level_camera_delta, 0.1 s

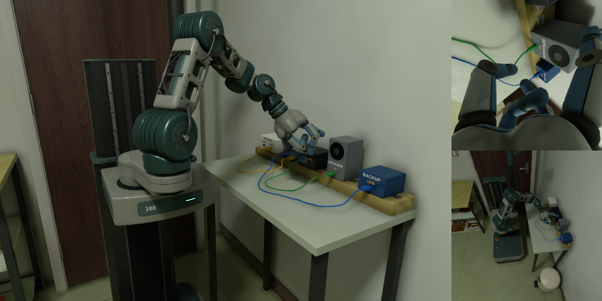R 270 276 906, 62 77 -15, 58 -59 -56, 13, tips 0 -37 158, 118 0 143, 0 -5 145, 24 0 98. Base. Camera 421, 0 28 96, 100 1 0

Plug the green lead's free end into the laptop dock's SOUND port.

R479501490511495514499t500500500i500500500m500501500r500500500 B500500500
